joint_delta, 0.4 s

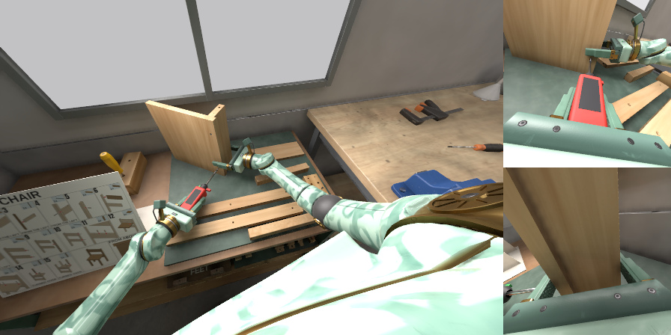R joints 29 14 -18 61 -83 36 -102, 638 -147 95, 76 63 -17, 64 -76 2, 95. L joints 24 26 -54 91 -141 12 -15, 492 8 73, 61 -73 -31, -76 -65 2, 42. Torso joints 364. Base. Head -27 50. Camera 125 -34 625, 57 -29 -77, -45 -89 0

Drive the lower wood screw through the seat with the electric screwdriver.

R494497497508499498509460 L505482507489485517496490 B500500500
